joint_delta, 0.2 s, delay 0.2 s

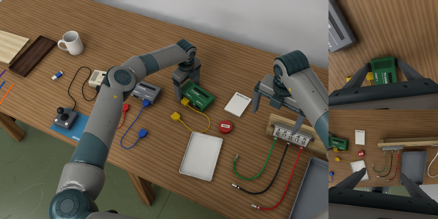R joints 106 12 -91 72 -76 97 -120, 678 -22 1106, 0 0 -100, 0 -100 0, 128. L joints 91 31 -121 47 112 -69 95, 775 409 817, 0 0 -100, 99 -10 0, 104. Torso joints 685. Camera 68 -187 2090, 37 41 -84, 62 -78 -10

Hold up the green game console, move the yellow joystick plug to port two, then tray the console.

R500500500499500501499460 L497499501497500501498460
